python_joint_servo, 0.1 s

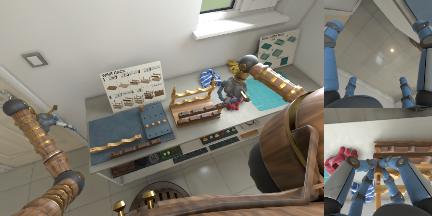R joints 93 67 -98 108 65 -90 -26, 509 -573 203, 0 0 -100, 74 67 0, 15, tips 0 -16 177, 18 0 177, 0 18 177, -17 0 177. L joints 17 22 8 90 -3 -112 64, 638 479 125, 0 0 -100, 0 -100 0, 195, tips 0 110 179, 110 0 179, 0 -110 179, -110 0 179. Torso joints 551. Base. Head -18 56. Camera 104 -24 943, 53 -17 -83, -30 -95 0
right.servo_j([1.630, 1.161, -1.709, 1.881, 1.142, -1.567, -0.461])
right.gripper.move(0.015)
right.move_thumb(0.000, -0.016, 0.177)
right.move_index(0.018, 0.000, 0.177)
right.move_middle(0.000, 0.018, 0.177)
right.move_ring(-0.017, 0.000, 0.177)
left.servo_j([0.302, 0.388, 0.140, 1.578, -0.057, -1.961, 1.117])
left.gripper.move(0.195)
left.move_thumb(0.000, 0.110, 0.179)
left.move_index(0.110, 0.000, 0.179)
left.move_middle(0.000, -0.110, 0.179)
left.move_ring(-0.110, 0.000, 0.179)
torso.move(0.551)
base.move(0.000, 0.000, 0.000)
head.move(-0.307, 0.979)

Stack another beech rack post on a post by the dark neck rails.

right.servo_j([1.632, 1.155, -1.716, 1.877, 1.134, -1.561, -0.464])
right.gripper.move(0.000)
right.move_thumb(0.000, -0.003, 0.169)
right.move_index(-0.001, 0.001, 0.166)
right.move_middle(0.000, -0.001, 0.166)
right.move_ring(-0.001, -0.002, 0.168)
